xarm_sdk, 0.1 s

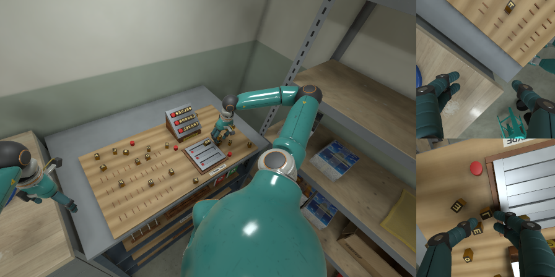R 340 -444 908, 1 -1 -100, 44 90 0, 27, tips 0 -23 145, 12 22 147, -12 21 147. L 525 220 1033, 0 0 -100, -94 -33 0, 93, tips 0 56 145, 12 -54 147, -12 -54 147. Base. Camera 82 196 1657, 30 -59 -75, -80 -58 14
right.set_servo_cartesian([340.3, -444.2, 907.8, -179.8, 0.7, 154.2])
right.set_gripper_position(185)
right.move_thumb(0.0, -22.8, 145.2)
right.move_index(11.5, 22.0, 147.0)
right.move_middle(-11.5, 21.4, 146.6)
left.set_servo_cartesian([525.1, 219.7, 1032.6, -179.9, -0.1, -70.7])
left.set_gripper_position(624)
left.move_thumb(0.0, 55.7, 145.4)
left.move_index(11.5, -54.0, 146.8)
left.move_middle(-11.5, -54.0, 146.8)
base.move(0.0, 0.0, 0.0)

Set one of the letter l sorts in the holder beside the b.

right.set_servo_cartesian([340.5, -443.2, 892.7, -179.8, 0.7, 154.3])
right.set_gripper_position(120)
right.move_thumb(0.0, -18.9, 145.2)
right.move_index(11.5, 16.1, 146.0)
right.move_middle(-11.5, 16.4, 146.6)
left.set_servo_cartesian([525.3, 219.6, 1032.4, -179.9, -0.1, -70.7])
left.set_gripper_position(629)
left.move_thumb(0.0, 55.9, 145.1)
left.move_index(11.5, -55.2, 146.7)
left.move_middle(-11.5, -55.2, 146.7)
base.move(0.0, -0.3, 0.0)
